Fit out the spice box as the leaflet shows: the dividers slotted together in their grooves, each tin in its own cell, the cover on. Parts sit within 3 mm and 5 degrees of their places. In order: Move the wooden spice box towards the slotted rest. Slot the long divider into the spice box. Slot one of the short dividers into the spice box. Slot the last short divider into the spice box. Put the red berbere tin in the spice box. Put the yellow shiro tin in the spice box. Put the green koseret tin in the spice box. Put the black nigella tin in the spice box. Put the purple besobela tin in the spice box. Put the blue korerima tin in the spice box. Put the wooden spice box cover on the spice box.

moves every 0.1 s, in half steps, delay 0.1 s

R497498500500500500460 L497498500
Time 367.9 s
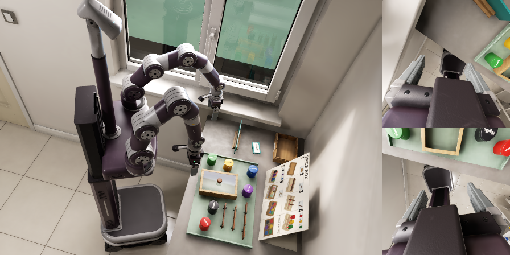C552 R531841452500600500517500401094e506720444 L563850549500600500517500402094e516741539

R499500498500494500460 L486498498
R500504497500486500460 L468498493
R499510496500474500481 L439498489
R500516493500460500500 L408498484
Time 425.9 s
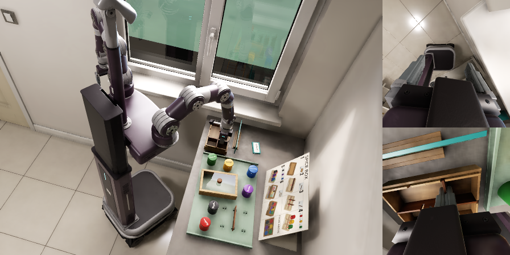C552 R583889527500600500474500403004e558769511 L405849599500600500588500548094e415725581

hold
hold
R499498498
hold
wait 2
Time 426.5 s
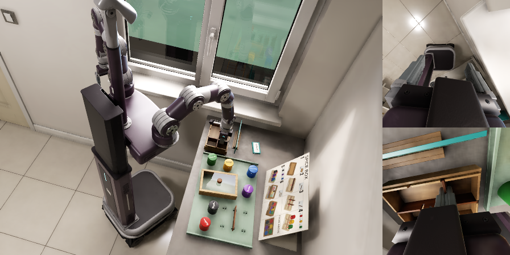C552 R583889527500600500474500403004e558769511 L405849599500600500588500548094e415725581

R499498498500500500513
hold
hold
hold
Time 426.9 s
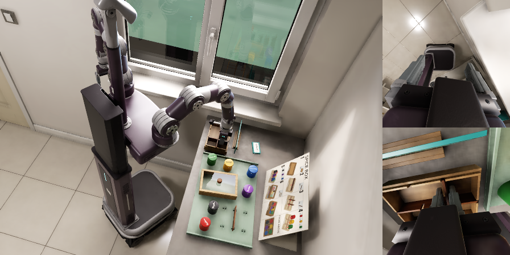C552 R583889527500600500474500403017e558769511 L405849599500600500588500548094e415725581

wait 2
R499484498
R500466497
R501436494500502500500
R501414487500504500500
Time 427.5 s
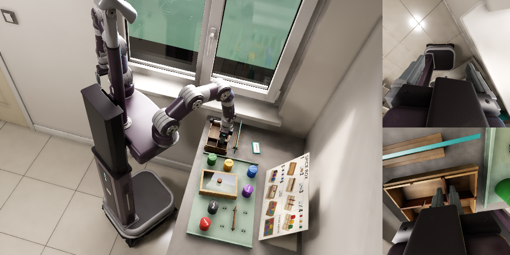C552 R583884527500600500474500403017e558766511 L405849599500600500588500548094e415725581

R502410462500514500500
R505422431500526500507
R508452399498538501500
R510480378500546503500
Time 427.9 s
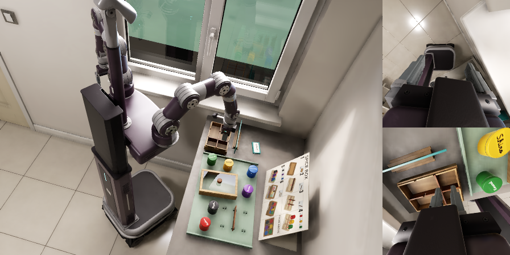C552 R584867517501600501461501408024e554750503 L405849599500600500588500548094e415725581

R510496371500548503500
R510500368498548501500
R510500368497550500500
R509500369497550500500
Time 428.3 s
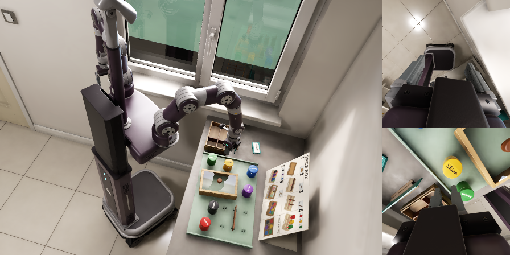C552 R586866490500600501432501427024e557746486 L405849599500600500588500548094e415725581

R509500369497550500500
R510500368497550500500
R510500368497550500500
R510500368498548501500
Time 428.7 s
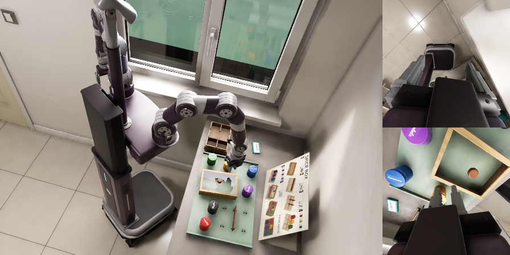C552 R588866462500600501410501456024e559746467 L405849599500600500588500548094e415725581

R511500370498548501500
R511500370497550500500
R511500370497550500500
R508502372497548500500
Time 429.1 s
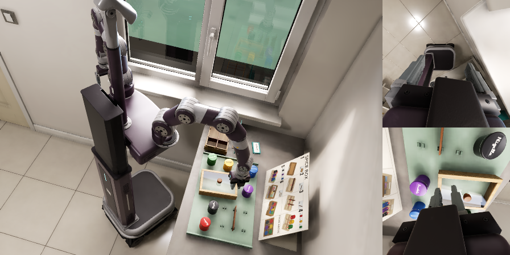C552 R591866435500600501400500490024e557749450 L405849599500600500588500548094e415725581

R509514384497544500500
R507528402497536500500
R503536442497522500500
R501536477
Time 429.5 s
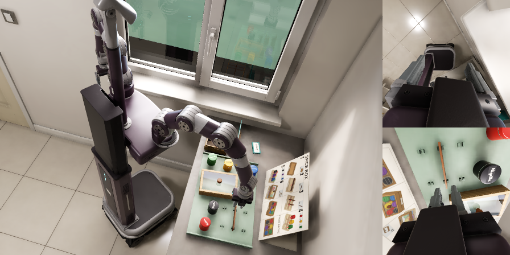C552 R592870412500600501402500519024e556757436 L405849599500600500588500548094e415725581

R499524496497502500500
hold
hold
hold
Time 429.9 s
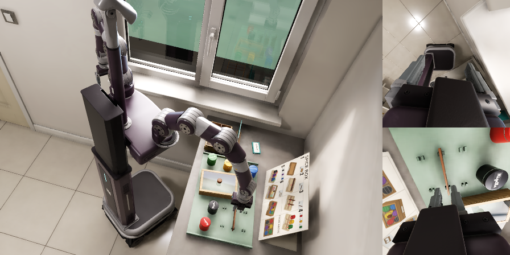C552 R592874411500600500402500521024e557762434 L405849599500600500588500548094e415725581

hold
hold
R500498503
hold
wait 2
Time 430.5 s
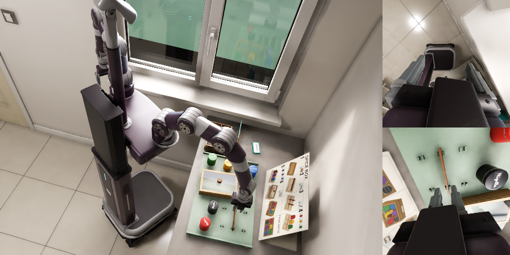C552 R592874411500600500402500521024e557762434 L405849599500600500588500548094e415725581

R500516503
R499536506
R499548506
R500552503
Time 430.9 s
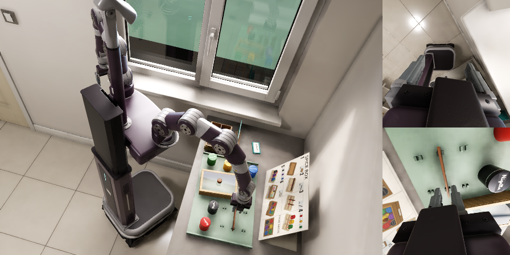C552 R592879412500600500402500521024e558765433 L405849599500600500588500548094e415725581

R500548503
R498540501
R498522501
hold
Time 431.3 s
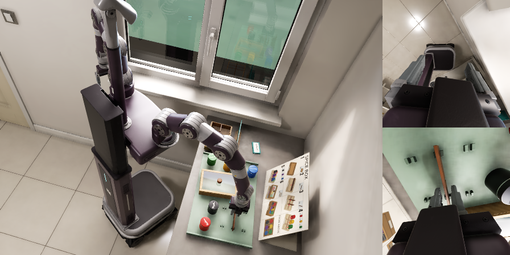C552 R593889412500600500402500521024e560774433 L405849599500600500588500548094e415725581

hold
R498498501500500500476
hold
hold
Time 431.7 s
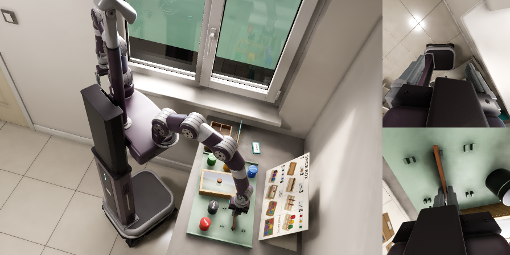C552 R593889412500600500402500521004e560775433 L405849599500600500588500548094e415725581

hold
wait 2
R500480500
R500458500
R500428500
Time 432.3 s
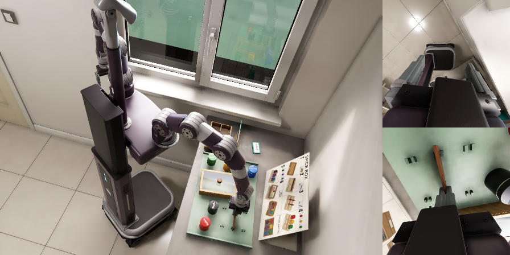C552 R593886412500600500402500521004e560773433 L405849599500600500588500548094e415725581

R499408506500498500500
R497398524501492502500
R493406549501484502500
R488434584501472502500
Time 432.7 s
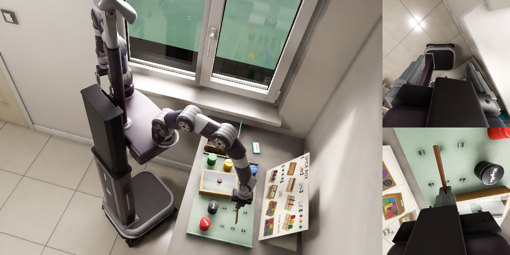C552 R592868415501600500401501517004e556758436 L405849599500600500588500548094e415725581

R483466612501464502500
R482488627501458502500
R480496631501456502500
R480498631501456502500
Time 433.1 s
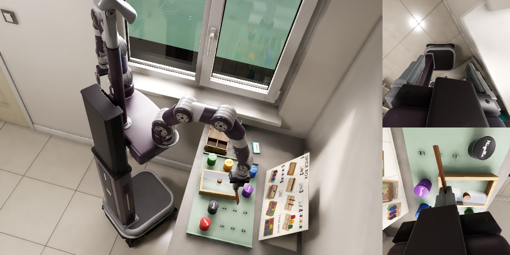C552 R589861439501600499400501490004e555746449 L405849599500600500588500548094e415725581

R480498631503458500500
R480498631503458500500
R480500631503456500500
R480500631503456500500
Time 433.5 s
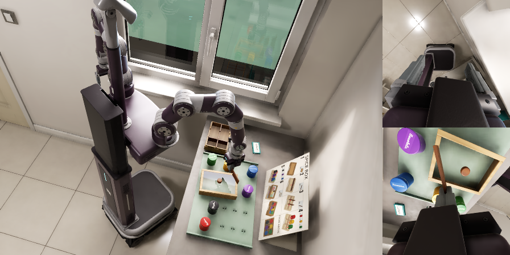C552 R585861466501600499408500460004e555742467 L405849599500600500588500548094e415725581

R481500630503456500500
R480500629503456500500
R479500630503456500500
R480498631503458500500
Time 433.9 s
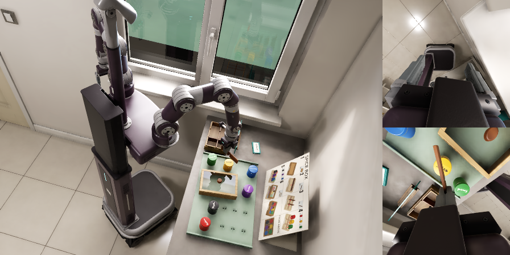C552 R581861494501600499425500434004e554741485 L405849599500600500588500548094e415725581

R481500630503458500500
R481500630501456502500
R481500630501456502500
R482506627503458500500
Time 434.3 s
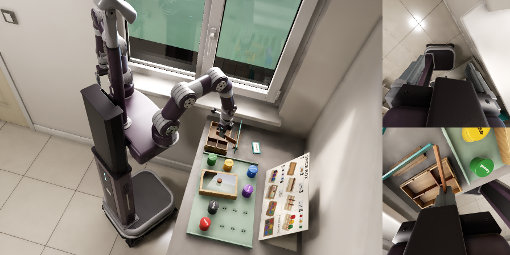C552 R577861522501600498449499414004e549744503 L405849599500600500588500548094e415725581

R483518619504460502500
R487546590503470500500
R490570556503482500500
R496568525504490499500
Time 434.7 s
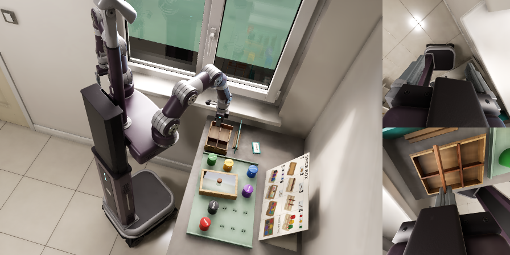C552 R574868544500600499472499404004e546752517 L405849600500600500588500548094e415725581

R499550506
R499526498
R499508498
R499500498500500500500
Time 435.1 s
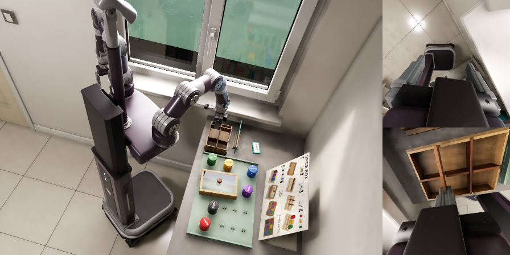C552 R574877546500600500475501403004e548761521 L405849599500600500588500548094e415725581

hold
hold
R500502497
R501506494
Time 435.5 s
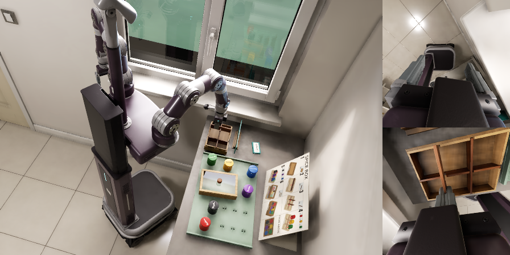C552 R574877546500600500475500403004e548761521 L405849599500600500588500548094e415725581

R499508496
R499510496
R500510497501500502500
R500508497
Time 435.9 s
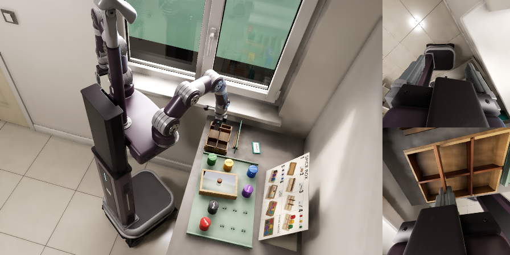C552 R574880546500600500475500403004e549763521 L405849599500600500588500548094e415725581

R499506498501500502500
R499506498501500502500
R499504498501500504500
R500502497503500508500
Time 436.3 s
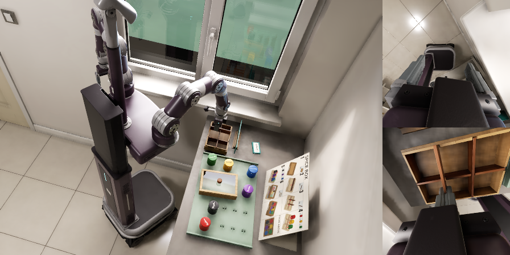C552 R574881546498600501475500403004e550765521 L405849599500600500588500548094e415725581

R500502497503500508500
R502502499503500508500
R502502496502500506500
R507500495
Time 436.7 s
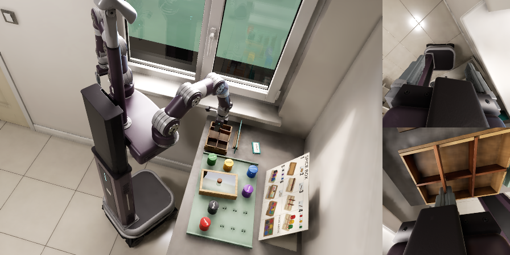C552 R574882546492600502475500403004e551766520 L405849599500600500588500548094e415725581

R505500497
R502502499499500496500
R499506498498500494500
R499506498498500494500
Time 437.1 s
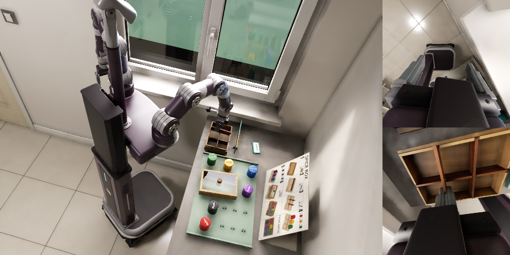C552 R575883546493600502475500403004e552767520 L405849599500600500588500548094e415725581

R499506498499500491500
R499508498499500491500
R496510498498500494500
R496510498499500496500
